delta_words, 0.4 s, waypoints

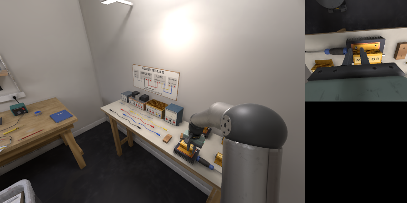R 233 590 473, 0 100 0, -78 0 63, 21. Base. Camera 684, 0 47 88, 100 0 0

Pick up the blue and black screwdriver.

R right 20 up 29 near 5 ccw 24 open 31 B500500500
